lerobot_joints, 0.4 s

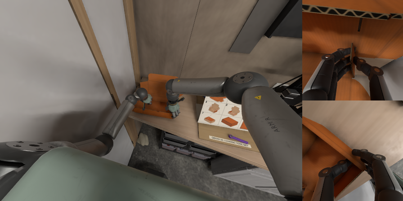R joints 92 -3 -127 70 -61 4 -62, 589 -25 56, 14 -13 -98, -68 -73 0, 20, tips 0 -10 140, 23 7 142, 0 28 146, -23 28 145. L joints 19 10 -11 89 -29 -75 -46, 658 200 46, 49 1 -87, -6 100 -2, 0, tips 0 8 144, 23 -10 147, 0 -6 147, -23 -3 144. Torso joints 919. Base. Camera 126 21 716, 62 17 -77, 26 -97 0
{"right_j1.pos": 92.5, "right_j2.pos": -2.9, "right_j3.pos": -126.5, "right_j4.pos": 69.9, "right_j5.pos": -61.0, "right_j6.pos": 4.4, "right_j7.pos": -61.7, "right_grip.pos": 16, "right_thumb_x.pos": 0.0, "right_thumb_y.pos": -9.7, "right_thumb_z.pos": 140.4, "right_index_x.pos": 23.0, "right_index_y.pos": 7.2, "right_index_z.pos": 142.1, "right_middle_x.pos": 0.0, "right_middle_y.pos": 28.0, "right_middle_z.pos": 146.3, "right_ring_x.pos": -23.0, "right_ring_y.pos": 27.5, "right_ring_z.pos": 145.3, "left_j1.pos": 18.7, "left_j2.pos": 10.3, "left_j3.pos": -11.1, "left_j4.pos": 89.2, "left_j5.pos": -28.5, "left_j6.pos": -75.1, "left_j7.pos": -46.0, "left_grip.pos": 0, "left_thumb_x.pos": 0.0, "left_thumb_y.pos": 7.9, "left_thumb_z.pos": 143.9, "left_index_x.pos": 23.0, "left_index_y.pos": -9.8, "left_index_z.pos": 146.7, "left_middle_x.pos": 0.0, "left_middle_y.pos": -5.9, "left_middle_z.pos": 147.2, "left_ring_x.pos": -23.0, "left_ring_y.pos": -3.1, "left_ring_z.pos": 144.1, "t1.pos": 918.6, "forward.pos": 0.0, "left.pos": 0.0, "turn_left.pos": 0.0}

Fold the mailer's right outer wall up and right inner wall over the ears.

{"right_j1.pos": 94.2, "right_j2.pos": 5.4, "right_j3.pos": -125.1, "right_j4.pos": 86.0, "right_j5.pos": -54.0, "right_j6.pos": -12.4, "right_j7.pos": -53.8, "right_grip.pos": 17, "right_thumb_x.pos": 0.0, "right_thumb_y.pos": -11.7, "right_thumb_z.pos": 140.4, "right_index_x.pos": 23.0, "right_index_y.pos": 7.3, "right_index_z.pos": 142.0, "right_middle_x.pos": 0.0, "right_middle_y.pos": 28.5, "right_middle_z.pos": 145.4, "right_ring_x.pos": -23.0, "right_ring_y.pos": 26.9, "right_ring_z.pos": 145.2, "left_j1.pos": 18.7, "left_j2.pos": 10.7, "left_j3.pos": -12.3, "left_j4.pos": 87.0, "left_j5.pos": -28.1, "left_j6.pos": -74.1, "left_j7.pos": -46.1, "left_grip.pos": 0, "left_thumb_x.pos": 0.0, "left_thumb_y.pos": -20.7, "left_thumb_z.pos": 126.2, "left_index_x.pos": 23.0, "left_index_y.pos": 7.1, "left_index_z.pos": 139.1, "left_middle_x.pos": 0.0, "left_middle_y.pos": 13.4, "left_middle_z.pos": 138.1, "left_ring_x.pos": -23.0, "left_ring_y.pos": 6.9, "left_ring_z.pos": 139.6, "t1.pos": 917.9, "forward.pos": -0.1, "left.pos": 0.0, "turn_left.pos": 0.0}
